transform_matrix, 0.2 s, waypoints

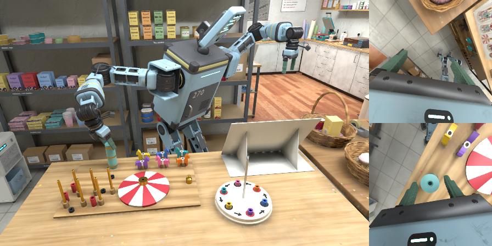R 11 -598 146, -3 34 -94, 100 5 -1, 66. L 422 418 380, 0 0 -100, 0 -100 0, 110. Base. Camera 966 -1044 727, -63 64 -44, 72 69 -2
right matrix: -0.047 0.998 -0.029 0.011 0.938 0.054 0.344 -0.598 0.345 -0.011 -0.939 0.146; gripper: 0.066
left matrix: 1.000 0.000 -0.001 0.422 0.000 -1.000 -0.001 0.418 -0.001 0.001 -1.000 0.380; gripper: 0.110
base: 0.000 0.000 0.000

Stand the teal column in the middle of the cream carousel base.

right matrix: -0.047 0.998 -0.029 0.011 0.938 0.054 0.344 -0.599 0.345 -0.011 -0.939 0.146; gripper: 0.026
left matrix: 1.000 0.001 0.000 0.422 0.001 -1.000 0.000 0.418 0.000 0.000 -1.000 0.380
